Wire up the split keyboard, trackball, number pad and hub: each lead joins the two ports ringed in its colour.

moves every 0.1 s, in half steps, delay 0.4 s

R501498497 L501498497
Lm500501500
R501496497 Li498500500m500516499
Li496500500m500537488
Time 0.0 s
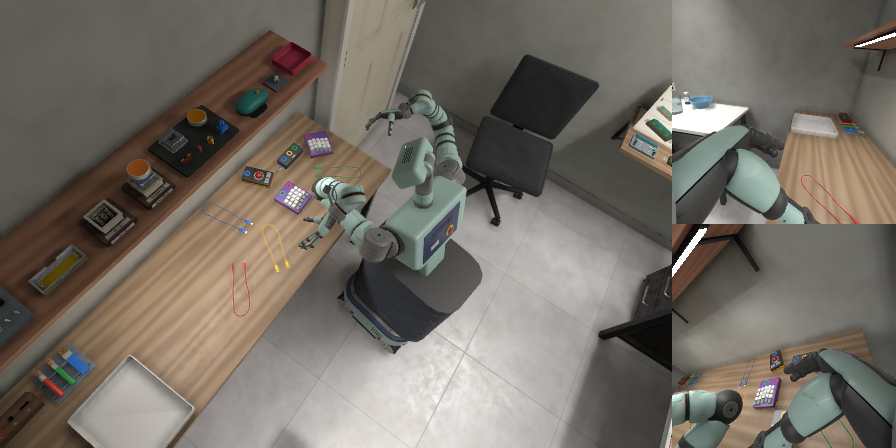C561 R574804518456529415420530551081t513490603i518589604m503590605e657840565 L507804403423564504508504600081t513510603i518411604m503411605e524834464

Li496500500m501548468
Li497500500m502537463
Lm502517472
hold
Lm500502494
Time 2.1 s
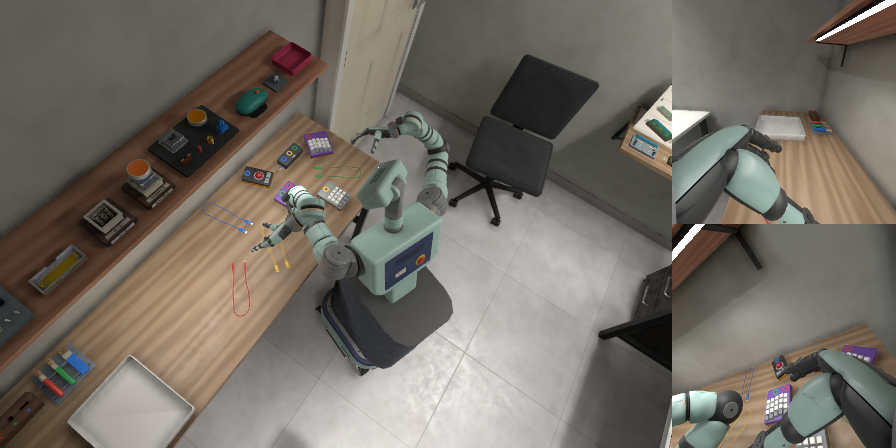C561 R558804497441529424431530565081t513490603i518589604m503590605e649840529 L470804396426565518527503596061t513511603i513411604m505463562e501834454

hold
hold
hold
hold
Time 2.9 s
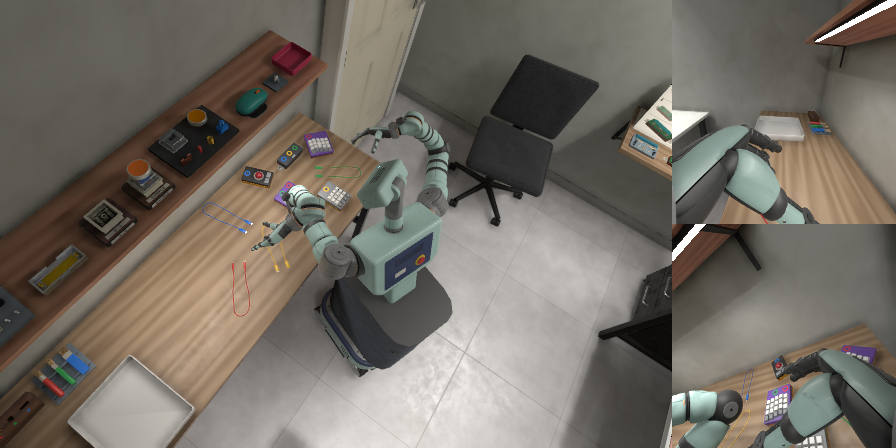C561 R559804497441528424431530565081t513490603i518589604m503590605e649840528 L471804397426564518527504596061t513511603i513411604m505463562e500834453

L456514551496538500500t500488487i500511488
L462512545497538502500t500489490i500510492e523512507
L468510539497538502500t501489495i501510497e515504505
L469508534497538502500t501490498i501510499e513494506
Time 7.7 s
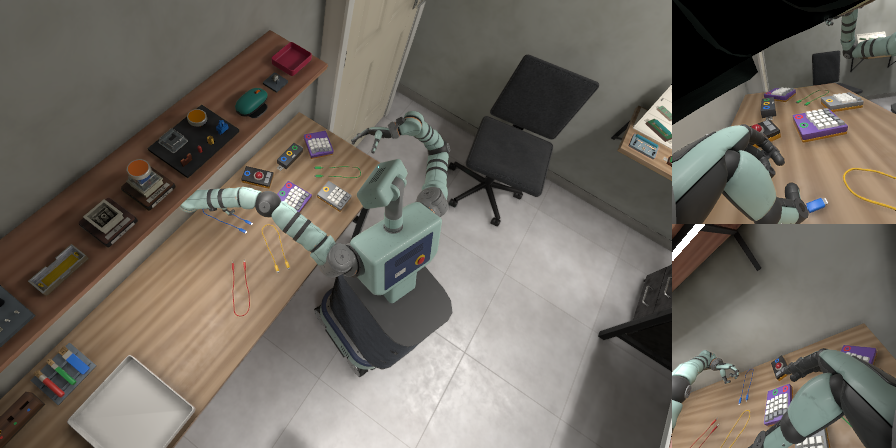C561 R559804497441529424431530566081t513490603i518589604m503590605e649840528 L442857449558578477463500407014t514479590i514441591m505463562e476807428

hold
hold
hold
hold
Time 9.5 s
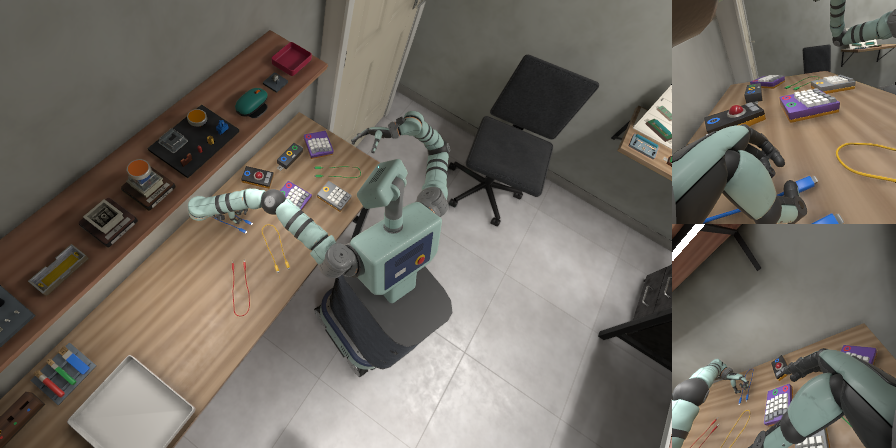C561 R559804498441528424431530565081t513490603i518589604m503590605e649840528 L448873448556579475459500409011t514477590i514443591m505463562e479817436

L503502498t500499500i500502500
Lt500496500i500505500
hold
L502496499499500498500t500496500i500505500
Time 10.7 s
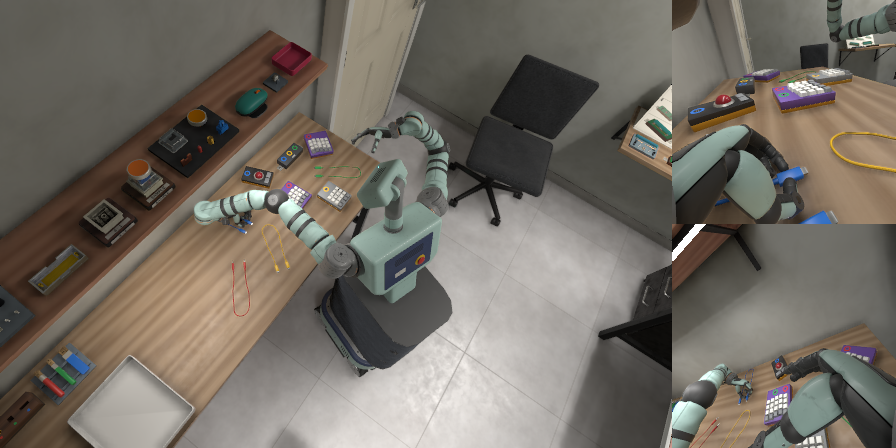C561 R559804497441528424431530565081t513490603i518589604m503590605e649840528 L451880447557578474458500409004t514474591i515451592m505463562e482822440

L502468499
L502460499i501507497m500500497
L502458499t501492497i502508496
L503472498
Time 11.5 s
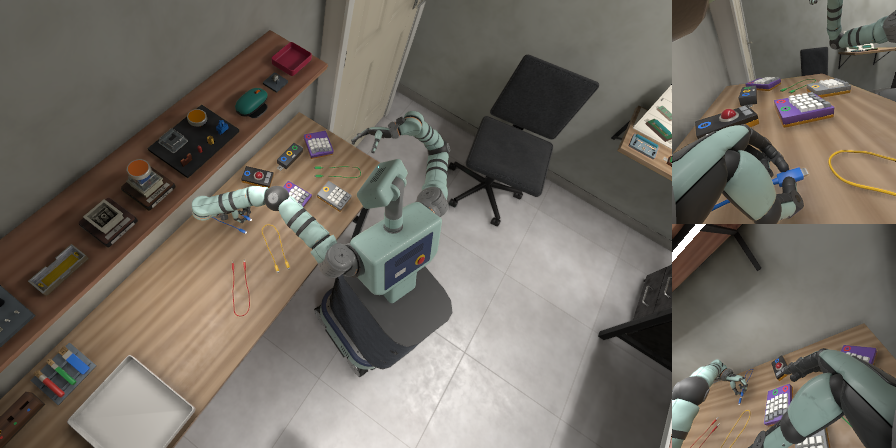C561 R559804497441528424431530565081t513490603i518589604m503590605e649840528 L451870447557578473458500409002t514473590i516452592m506463556e482815439

L501494497t501490496i500509495
L501478497t502488494i501511493
L503458498e499466487
L506436499t502487494i503512493
L506420499
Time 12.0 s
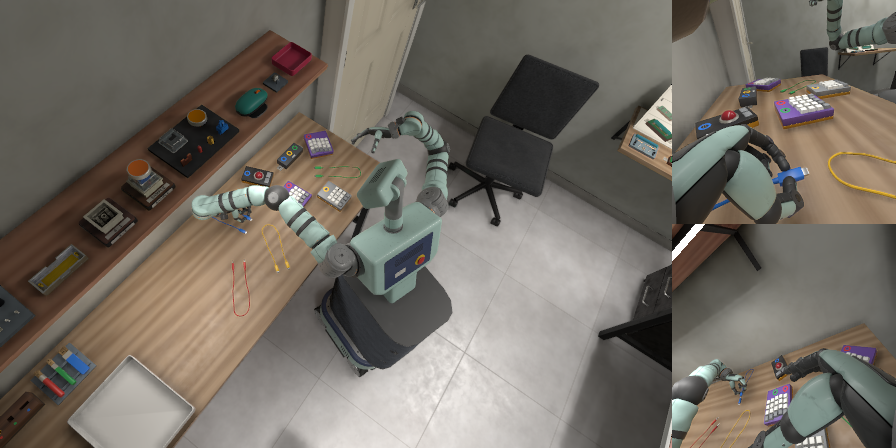C561 R559804497441528424431530565081t513490603i518589604m503590605e649840528 L451870447557578473458500409002t515472590i517452592m506463554e482814439

L505416497
L502420499
L502440499
L501462497
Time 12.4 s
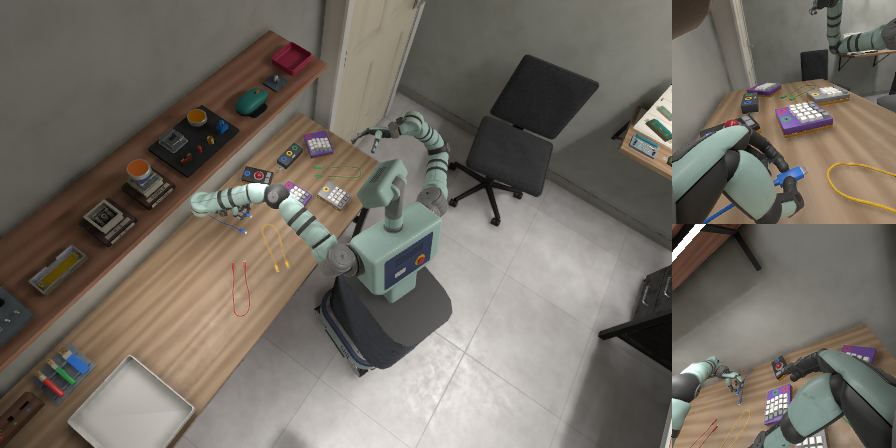C561 R559804497441528424431530565081t513490603i518589604m503590605e649840528 L451862447557578473458500409003t515472591i515452592m506462553e483806437

L502482499
hold
L503496498
hold
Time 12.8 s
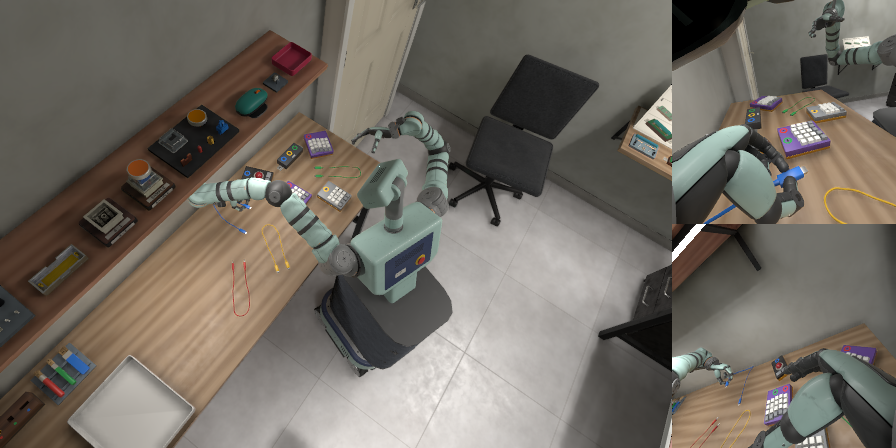C561 R559804497441528424431530565081t513490603i518589604m503590605e649840528 L452846447557578473458499409003t515472591i515452592m506462553e484794432

hold
B501497500
B504490500
L503498501 B508479500
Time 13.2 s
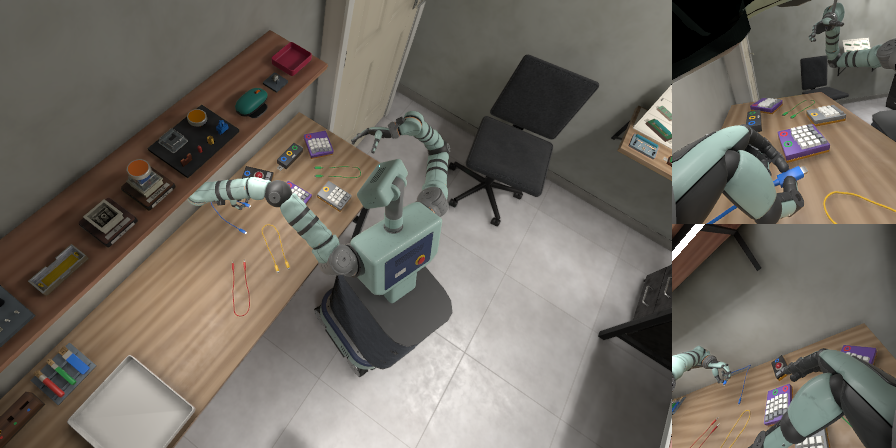C561 R559804498441528424431530565081t513490603i518589604m503590605e649840528 L452844448557578473458500409003t515472591i515452592m506462553e484793431

B512468500
B516458499
B519450499
B521445499
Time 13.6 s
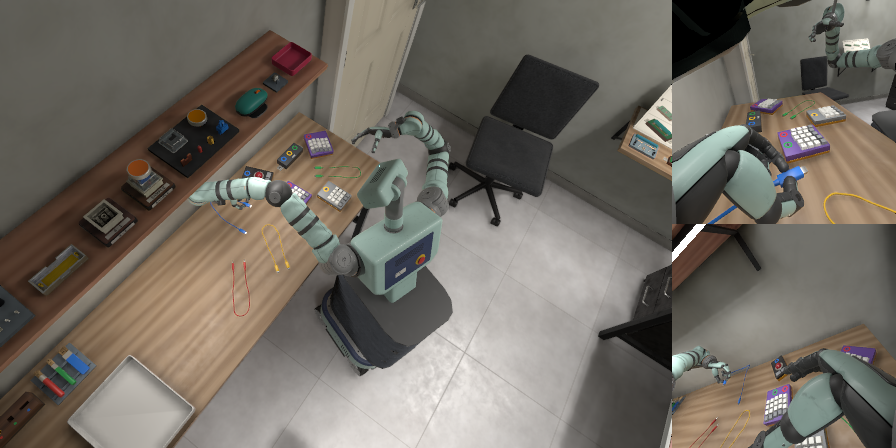C561 R559804498441529425431530566081t513490603i518589604m503590605e650840530 L452844448557578474458500409003t515472591i515452592m506462553e485793432

B522442499
B522440499
B522441499
B521444499
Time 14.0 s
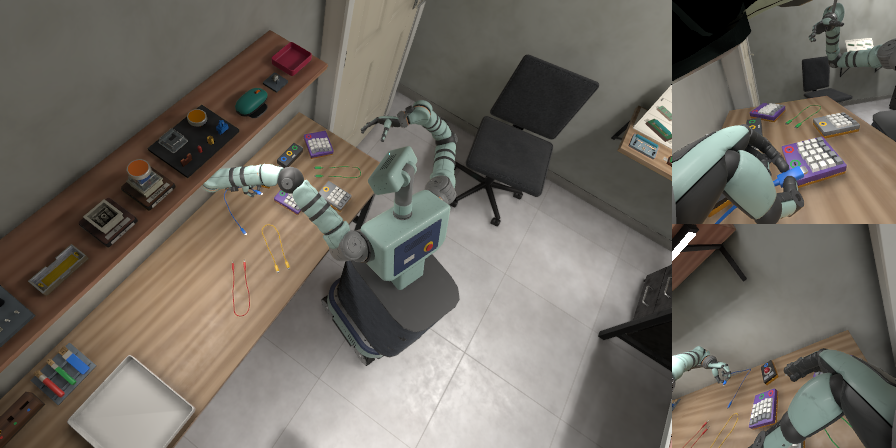C561 R570804515441528425431530566081t513490603i518589604m503590605e661840545 L463844465557578473458500409003t515472591i515452592m506462553e496793448

B519450499
B516457499
B512466500
B509476500
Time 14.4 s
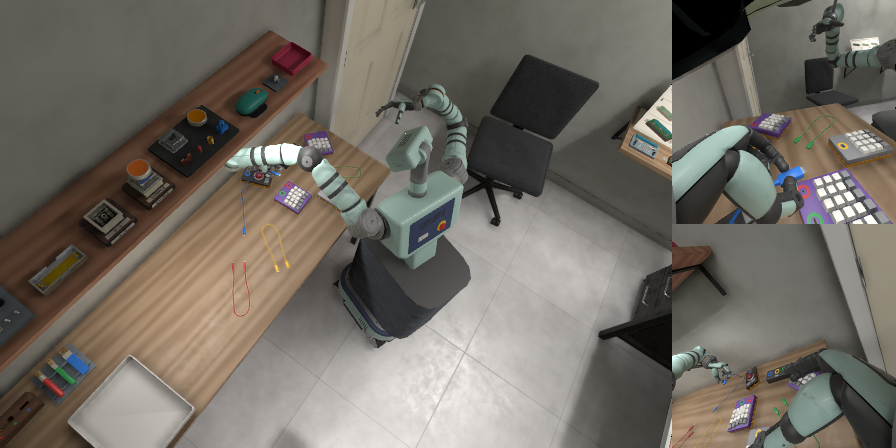C561 R586804538441528425431530566081t513490603i518589604m503590605e677840568 L479844488557578473458500409003t515472591i515452592m506462553e511793471

B505488500
hold
hold
hold
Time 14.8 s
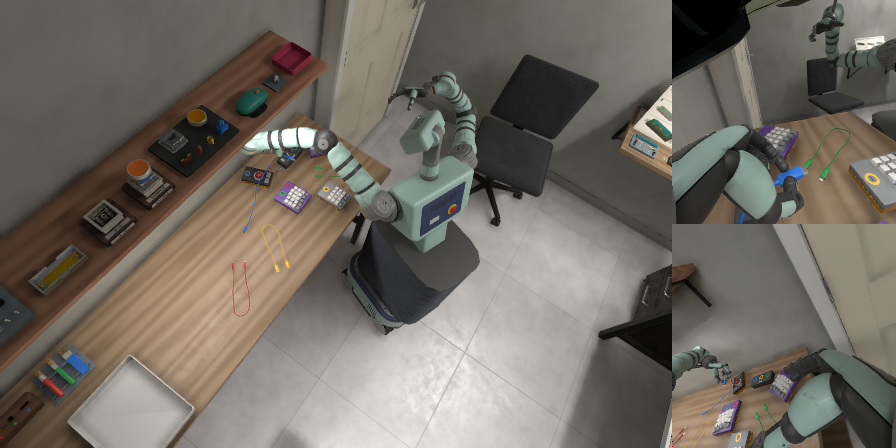C561 R598804556441528425431530566081t513490603i518589604m503590605e689840585 L491844507557578473458499409003t515472591i515452592m506462553e523793489

hold
hold
hold
hold
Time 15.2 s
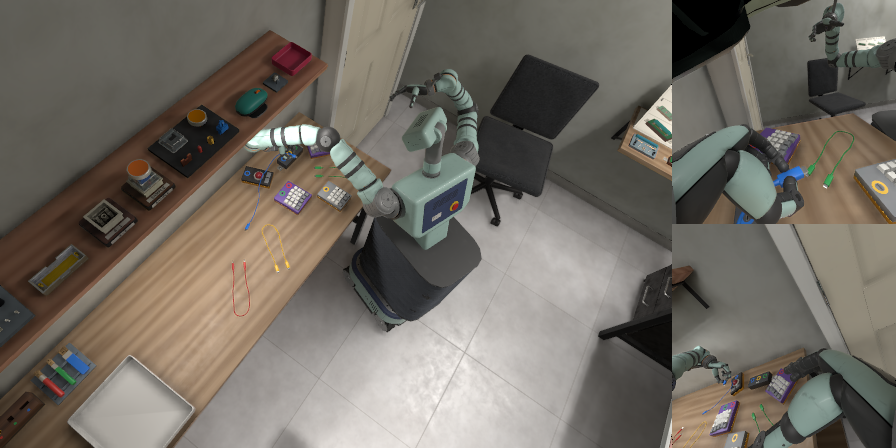C561 R599804558441529425431530566081t513490603i518589604m503590605e690840588 L492844508557578473458500409003t515472591i515452592m506462553e525793491

hold
hold
L491498496503498508500t501484491i504516489
L478500495505496516500t501483490i504517488
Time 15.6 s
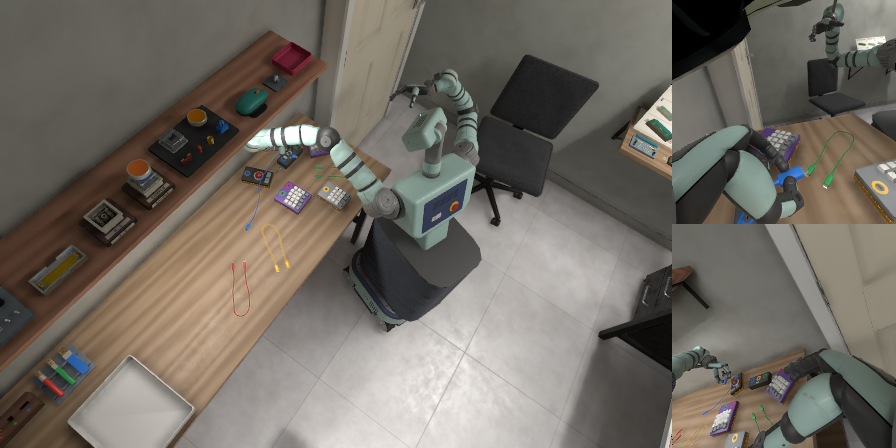C561 R600804558441528425431530566081t513490603i518589604m503590605e690840588 L492844509557578473458499409003t515472591i515452592m506462553e525793492

L468500494510496524500t501482490e496512505
L460500492513494532500
L460498492512494535500
L462498493512494535500
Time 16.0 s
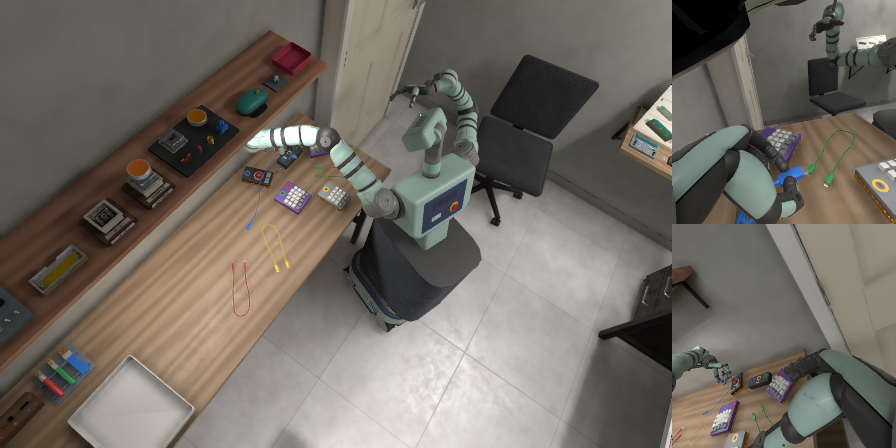C561 R600804558441528425431530566081t513490603i518589604m503590605e690840588 L491844508555579474458499409003t515472591i515452592m506462553e525793492

L465498493512492535500
L467498492512492535500
L467498492512494535500
L467500492512494535500
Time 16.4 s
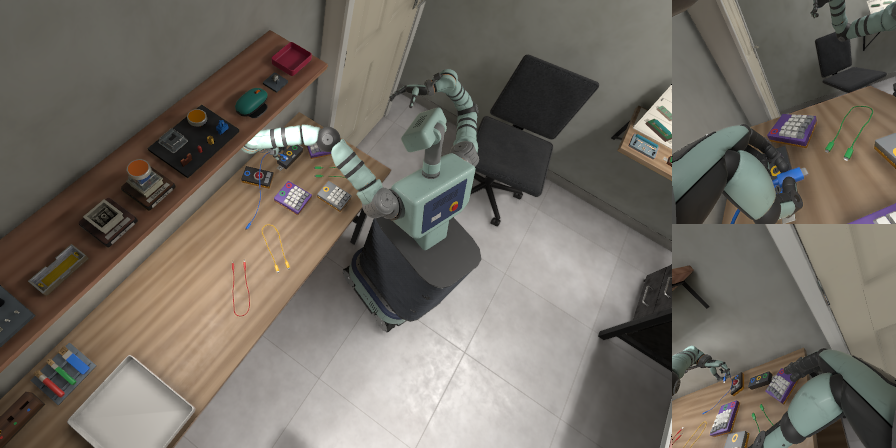C561 R599804558441529425431530566081t513490603i518589604m503590605e690840588 L482845507538591483462498407002t514472591i515452592m506462553e525795494

L469502491514494534500
L471502492514492534500
L471502492512492535500
L470502493512494535500
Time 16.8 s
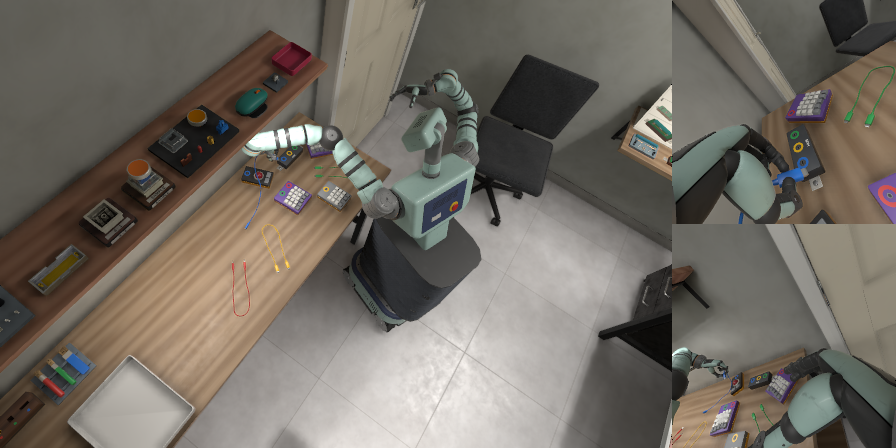C561 R600804558441528425431530566081t513490603i518589604m503590605e690840588 L473845507513599494468498405002t514472591i515452592m506462553e528799499

L470504493512494535500
L470506493512492535500
L472510494512492535500
L472510494514492534500
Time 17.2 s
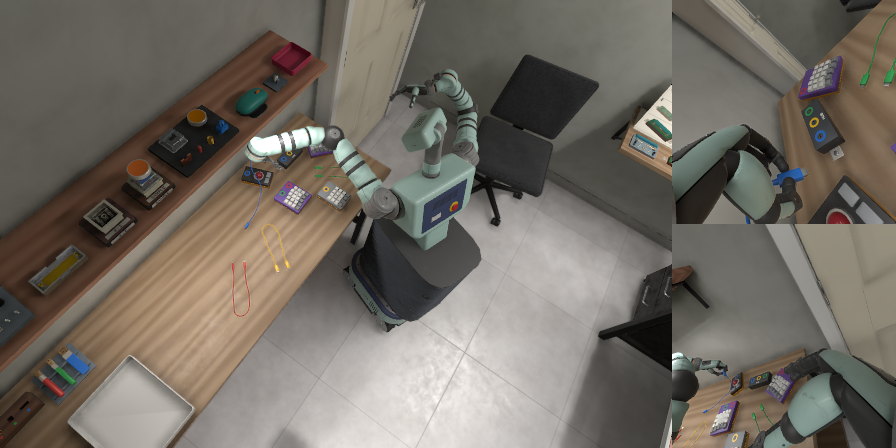C561 R600804558441529425431530566081t513490603i518589604m503590605e690840588 L465846506487599504474500404002t514472591i515452592m506462553e530804503

L472512494514494534500
L472516494512494535500e503556512
L472522494512492535500
L472526494512492535500
